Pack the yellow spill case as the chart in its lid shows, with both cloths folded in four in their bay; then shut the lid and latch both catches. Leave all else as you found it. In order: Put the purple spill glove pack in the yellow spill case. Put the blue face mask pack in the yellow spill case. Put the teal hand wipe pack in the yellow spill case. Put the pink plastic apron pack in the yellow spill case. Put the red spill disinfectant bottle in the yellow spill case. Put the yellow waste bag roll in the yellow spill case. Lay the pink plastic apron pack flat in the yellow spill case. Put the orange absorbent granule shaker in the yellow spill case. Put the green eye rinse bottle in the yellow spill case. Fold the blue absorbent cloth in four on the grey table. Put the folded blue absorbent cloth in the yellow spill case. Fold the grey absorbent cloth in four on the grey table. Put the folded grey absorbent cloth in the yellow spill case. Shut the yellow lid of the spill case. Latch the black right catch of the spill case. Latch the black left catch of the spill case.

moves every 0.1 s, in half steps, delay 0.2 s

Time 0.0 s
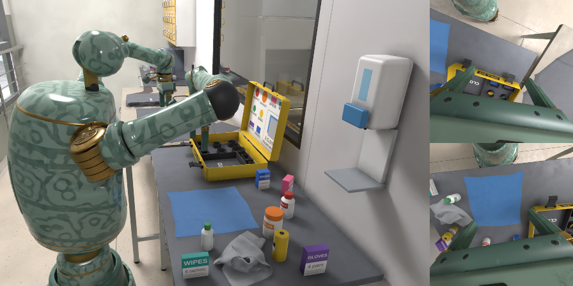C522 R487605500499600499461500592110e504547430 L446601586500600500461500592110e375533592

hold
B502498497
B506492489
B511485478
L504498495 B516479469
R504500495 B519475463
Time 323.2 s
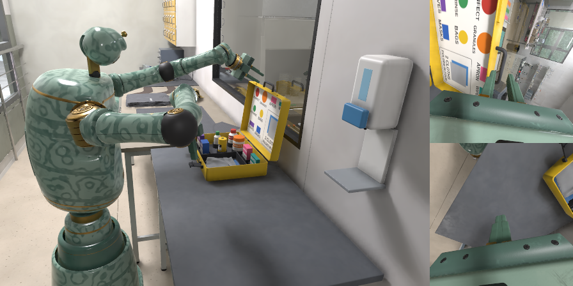C522 R484619500517598495533499594000e479565431 L553566610583550523549414513025e443564622

L516510504
L517510505501498498500
L518510503
L520510504
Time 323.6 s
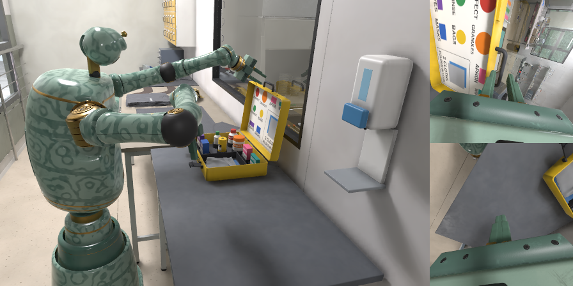C522 R484619500517598495533499594000e479565431 L556568611583550523549414513025e445565619

L520510504
L519510506
L517510505
L514508504500500500497
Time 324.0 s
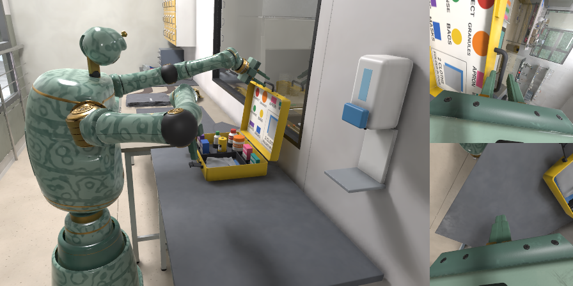C522 R484619500517598495533500594000e479565431 L561571612583550523548413514025e447566615

L508504501
L506500502
L502500501
hold
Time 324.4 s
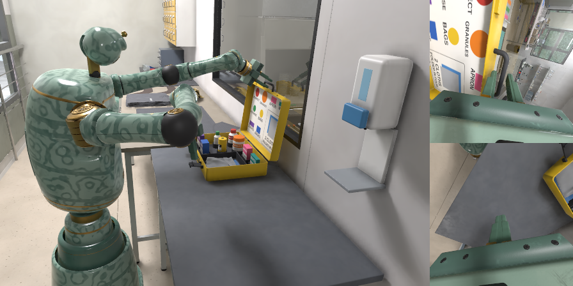C522 R484619500517598495533500594000e479565431 L564572613583550523548413514022e449566611

hold
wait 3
L498498499500500500496
hold
L500498500500500500496
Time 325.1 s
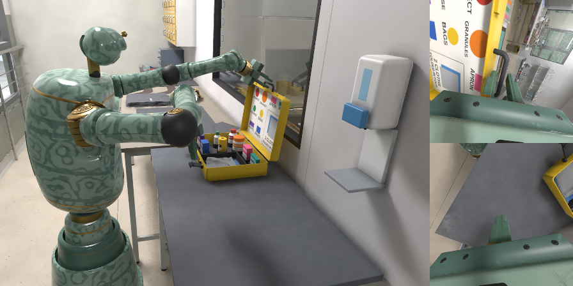C522 R484619500517598495533499594000e479565431 L564573613583550523548413514022e450566610

hold
L498498499501500498496
hold
L498498499500500500497
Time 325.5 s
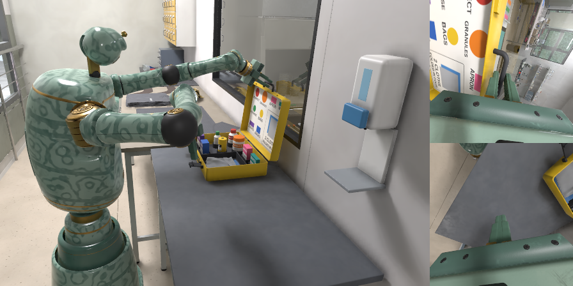C522 R484619500517598495533499594000e479565431 L564573613583550523548413514014e450566610

hold
hold
hold
L494498500499500502500
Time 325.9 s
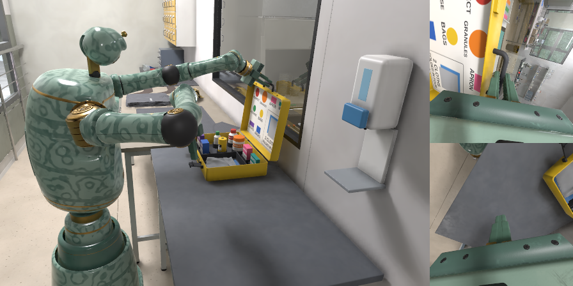C522 R484619500517598495533499594000e479565431 L564572613584550524548413513010e450566610

L490498498498500504500
L482498497498500506500
L474496495497500507500
L466498492495500511500
L463498491495500513500
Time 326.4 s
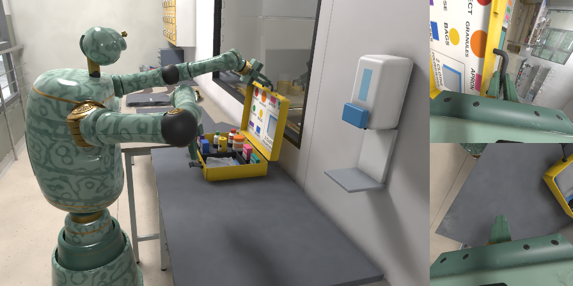C522 R484619500517598495533499594000e479565431 L563572613583551523549414514010e449566612

L456500490496500516500e489488521
L453502489495500517500e486486522
L449504487494500519500
L445506486494500519500
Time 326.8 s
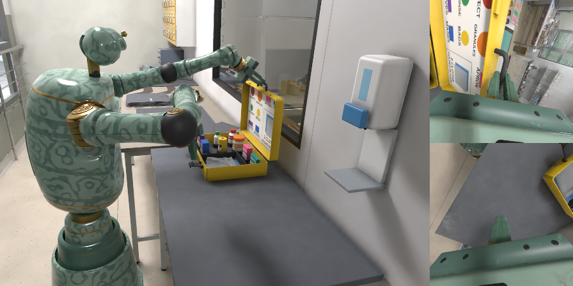C522 R484619500517598495533499594000e479565431 L554571610578559522557419516010e446564617

L445510486493500517500
L443512485493500517500
L443514485493500517506
L446516484494500515500
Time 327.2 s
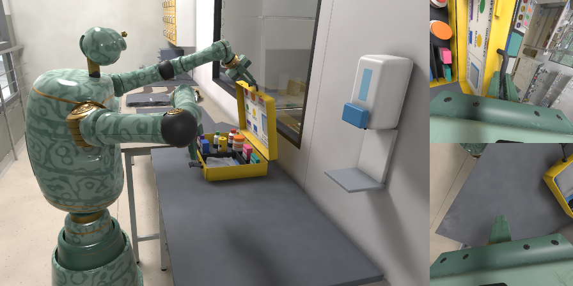C522 R484619500517598495533499594000e479565431 L544572608571568520566427518010e443562622

L444518483496500514500
L444520483495500513500
L446522484495500511500
L450520485496500509500
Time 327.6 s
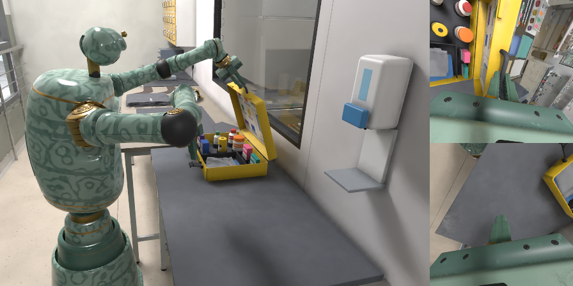C522 R484619500517598495533499594000e479565431 L530575604562576518573435520010e439562628

L462516488497500507500
L476510490498500506500
L490504494
hold
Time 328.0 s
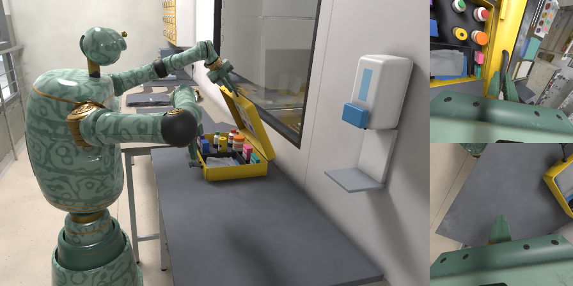C522 R484619500517598495533499594000e479565431 L520579601558580516577440521010e435562633

L499500497
hold
L497500497
L490504494e493494506
L480510490497500501500
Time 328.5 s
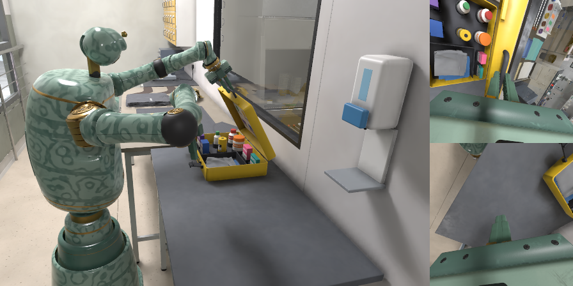C522 R484619500517598495533499594000e479565431 L518579601557581516578441521010e434562633

L465520485
L454530481497502503500
L447536478496502505500
L445542477497500507500
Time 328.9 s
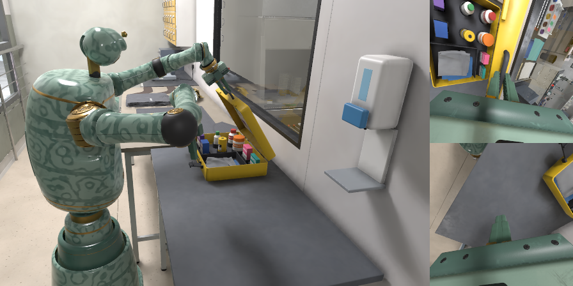C522 R484619500517598495533500594000e479565431 L514582600557581516578441522010e432562636

L445546477498500506500
L447548478496502505500
L450550479
L452552480
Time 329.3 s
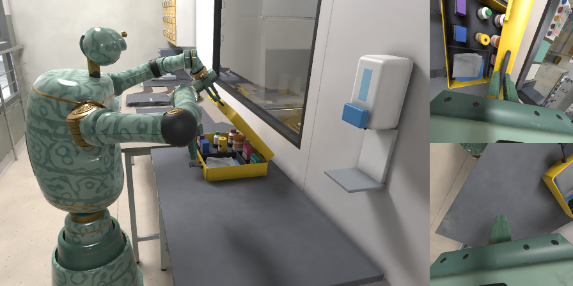C522 R484619500517598495533500594000e479565431 L502591596554583515580444522010e427564641

L454556481499500502500
L457558480
L460558481
L464560483
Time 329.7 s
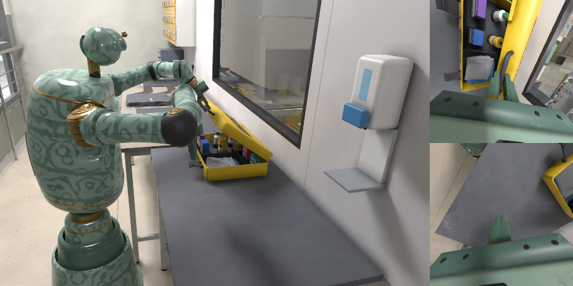C522 R484619500517598495533500594000e479565431 L491602593553583515580445523010e423568645

L466560483
L469558485
L476556485
L478552486
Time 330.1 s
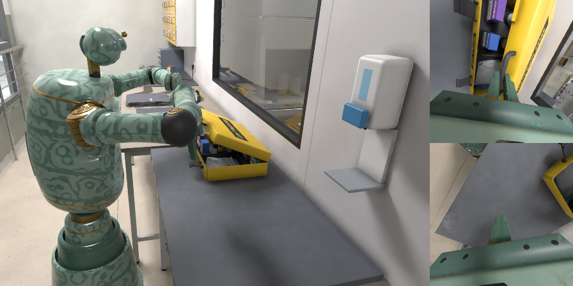C522 R484619500517598495533500594000e479565431 L483615591553584515580445523010e421574647

L481550488
L483546489
L487542490
L487540490
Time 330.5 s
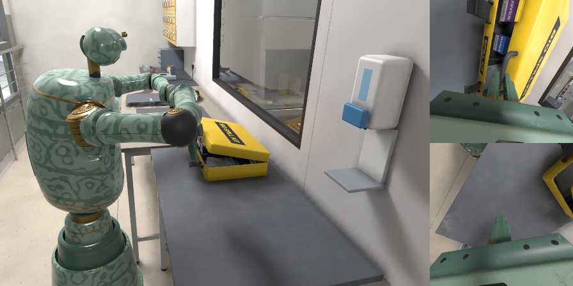C522 R484619500517598495533500594000e479565431 L479627590553584515580445523010e420580647

L490536492
L490530492
L492524492
L492522492
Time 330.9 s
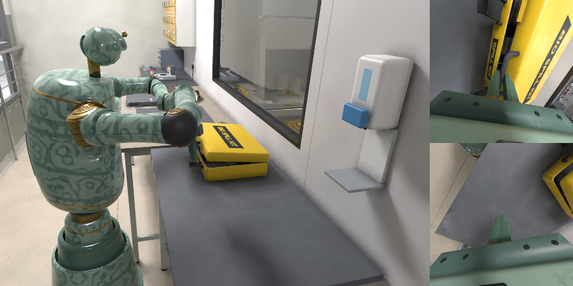C522 R484619500517598495533500594000e479565431 L477636589553584515580445523010e420586647

L494514493
L496506494
L496502494
hold
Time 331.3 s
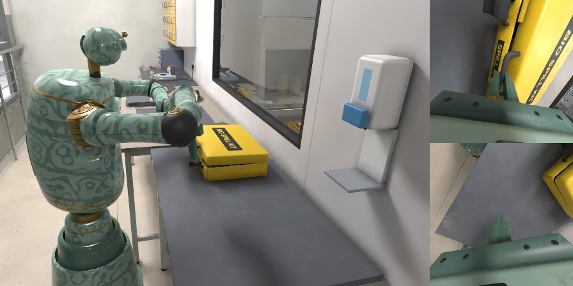C522 R484619500517598495533500594000e479565431 L476641589553584515580445523010e419589647

hold
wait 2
L496498494
L496500494
L496502494500504500500
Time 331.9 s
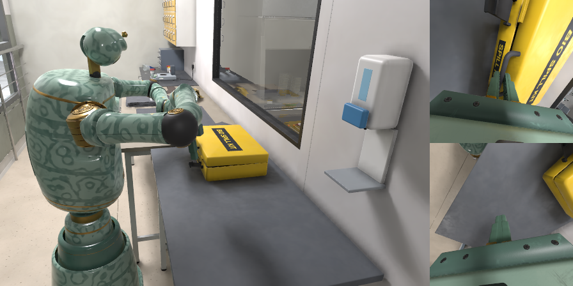C522 R484619500517598495533500594000e479565431 L476642589553584515580445523010e419590647

L496504494
L496504494
L496504494
L496504494501502503500
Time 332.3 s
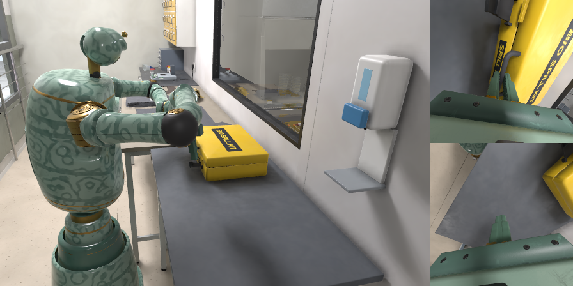C522 R484619500517598495533500594000e479565431 L476643589553584514580445523010e419591647

hold
hold
hold
L496502494500504500490
hold
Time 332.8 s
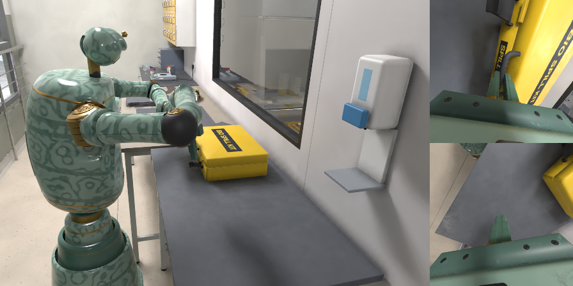C522 R484619500517598495533500594000e479565431 L476644589553584515581445523010e419591647

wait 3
L496500494
L494500493499504502510
hold
L492492494
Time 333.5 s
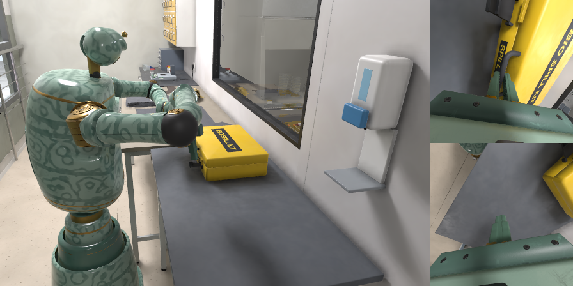C522 R484619500517598495533500594000e479565431 L476644589553584515580445523010e419591647

L489482495
L486476496
L486474496
L486476496
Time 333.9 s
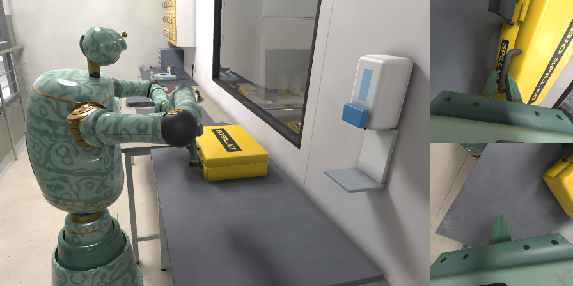C522 R484619500517598495533499594000e479565431 L474642587553584514581446521020e419590647

L486480496
L488484497
L494488500
L496492498
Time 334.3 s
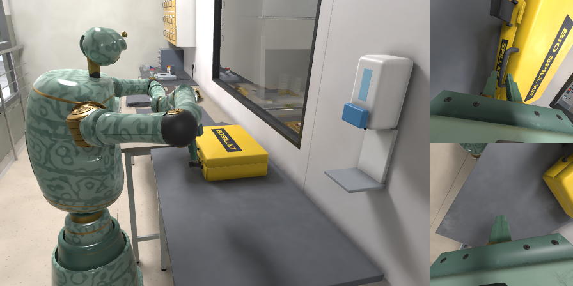C522 R484619500517598495533499594000e479565431 L471638587553584513581446521020e419587648

hold
hold
hold
L498502495
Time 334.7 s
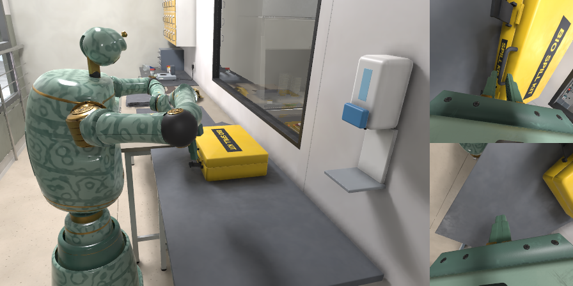C522 R484619500517598495533499594000e479565431 L470636586553584513581446521020e419586648

L498506488501500498496
L497510475502500494500
L493516465503500493493
L492520458504498491500
L492522451502498490500
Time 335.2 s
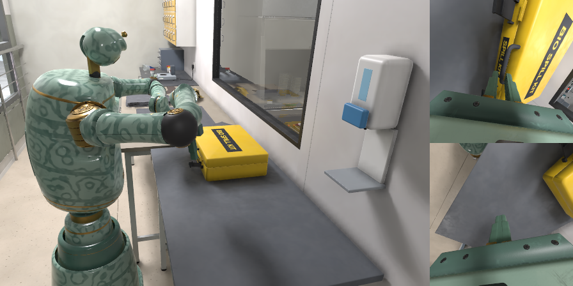C522 R484619500517598495533500594000e479565431 L470637584554583514580444521016e422587646

L492524447502500490500
L491524449503500488496
L490522450503500488500
L490524450502500490495
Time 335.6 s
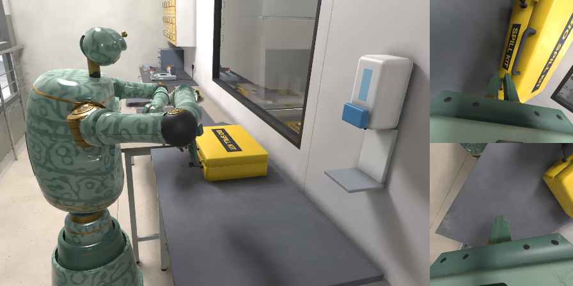C522 R484619500517598495533500594000e479565431 L468642574560579516576438520011e432593636

L493522454504500491500
L495520461503500493500e529518447
L497512477e525486465
Le526454480
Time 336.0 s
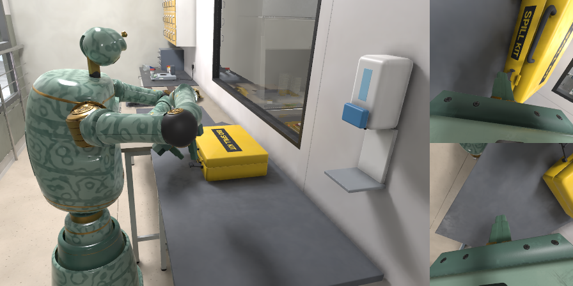C522 R484619500517598495533500594000e479565431 L467647564565574518571433519000e440599624

L500498500e525440482
L500498500500500500500e525438478
L500504494e520458474
L504512486501500498500
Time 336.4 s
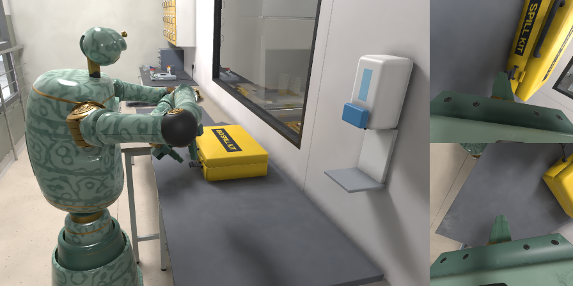C522 R484619500517598495533500594000e479565431 L467649560567572519569430519000e446592618

L507516483
L510518487
L510516491
L508512492
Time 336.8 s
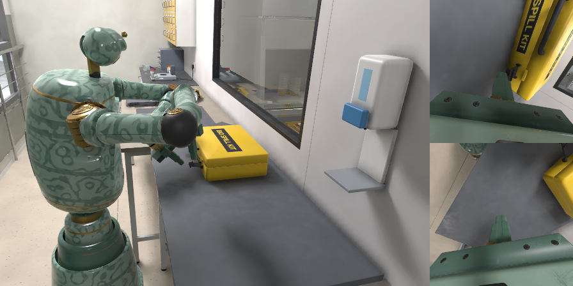C522 R484619500517598495533500594000e480565431 L468652558568571519568429518000e449588612

L507510494
L504506495
L501502498
L500500500
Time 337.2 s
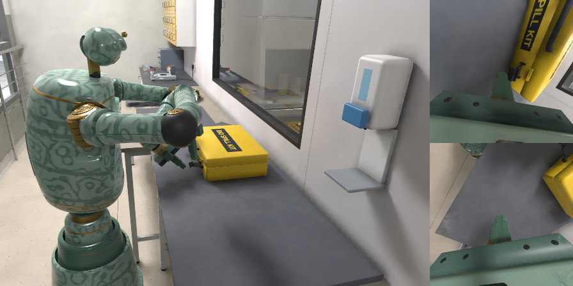C522 R484619500517598495533499594000e480565431 L470655556568571519569430518000e449591611

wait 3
L500500500
L502502501
L506506502
L509508504
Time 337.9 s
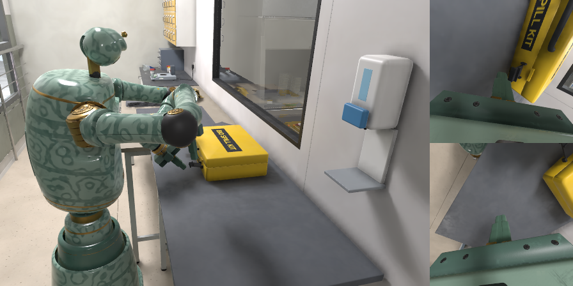C522 R484619500517598495533499594000e479565431 L470655556568571519569430518000e449591611

L511510505498500499500
L513510505
L513508505
L511502505
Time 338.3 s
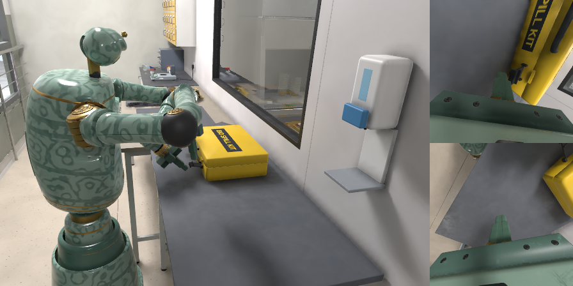C522 R484619500517598495533499594000e479565431 L472657557568571519568430519000e449592612

L508492501
L508484501
L507480503
L509478504
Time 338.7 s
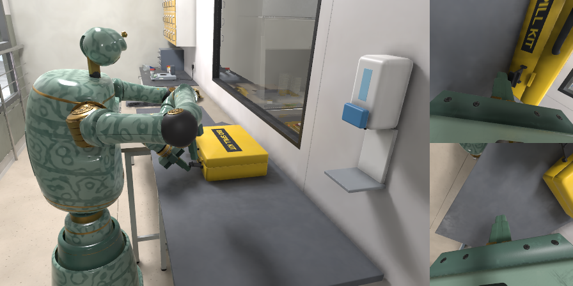C522 R484619500517598495533499594000e479565431 L475658558568571519568430519000e448592613

L512478503
L512478503501500498500
L512478503
L512478503
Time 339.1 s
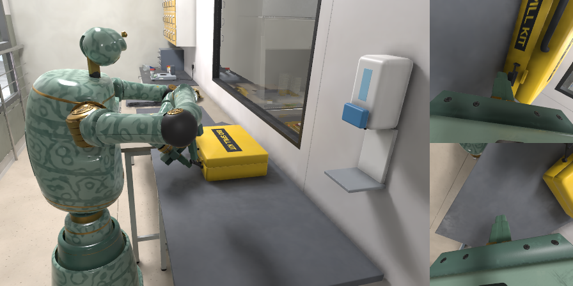C522 R484619500517598495533499594000e479565431 L477653558568571519569430519000e448589615

L514482504
L514484504
L511488505
L509492504
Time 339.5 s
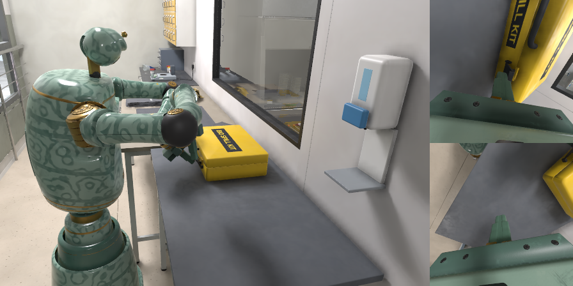C522 R484619500517598495533499594000e480565431 L479649559568571519568429519000e448585616

L507494503
L508494501
hold
L502498501
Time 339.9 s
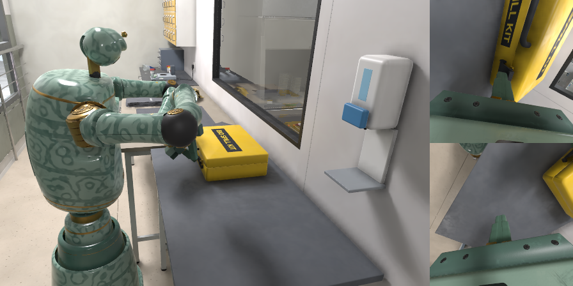C522 R484619500517598495533499594000e479565431 L482647560568571519568429519000e448584617

hold
L500498500
hold
hold
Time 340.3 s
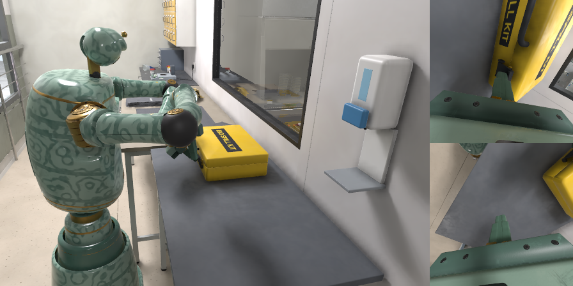C522 R484619500517598495533499594000e479565431 L483647560568571519568429519000e448584617

hold
L500498500
hold
L502498501
L504498502
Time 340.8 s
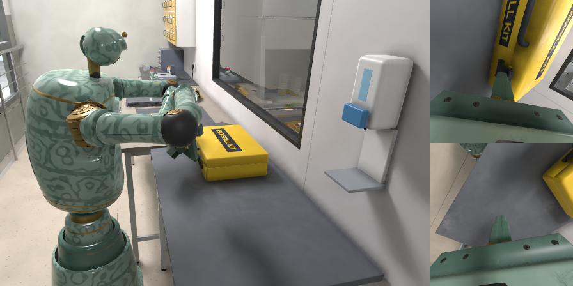C522 R484619500517598495533499594000e479565431 L483647560568571519568429519000e448584617

L504500502
L504500502
L504500502
L506500502
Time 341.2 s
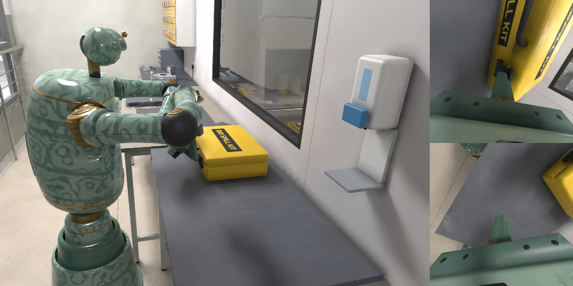C522 R484619500517598495533499594000e479565431 L483647560568570519568429519000e447584617

L506500502
hold
L504498502
hold
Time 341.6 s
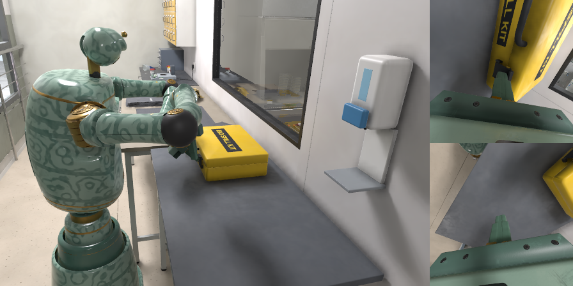C522 R484619500517598495533499594000e479565431 L484647560568571519568429519000e447584618

hold
L506498502
hold
L508498501
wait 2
L504500502
L500500500
L492502499
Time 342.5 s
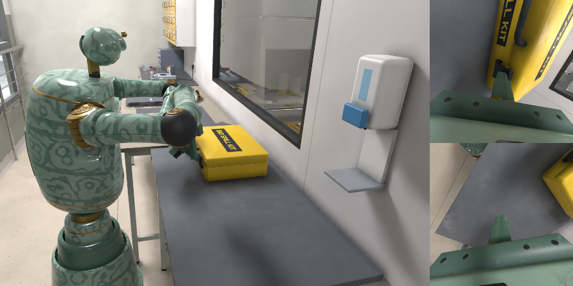C522 R484619500517598495533499594000e479565431 L485647560568571519569430519000e447584618

L482504497
L470508498
L467510501e502504496
L469516511
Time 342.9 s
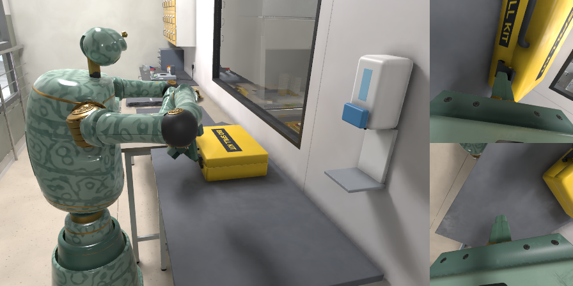C522 R484619500517598495533499594000e480565431 L482648560568570519568429519000e447584617

L472520521
L472524531
L471526538
L473524543
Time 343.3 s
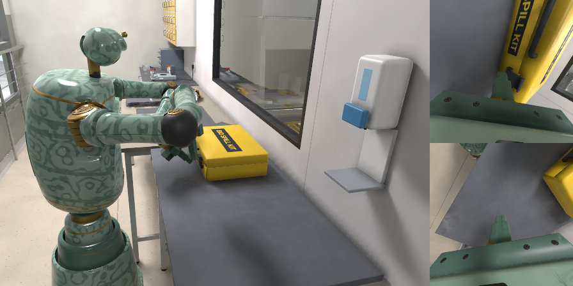C522 R484619500517598495533499594000e480565431 L476652563568570519568429519000e446586619

L476520546
L478516552e467498543
L481512555e463494547
L481508555e447508558
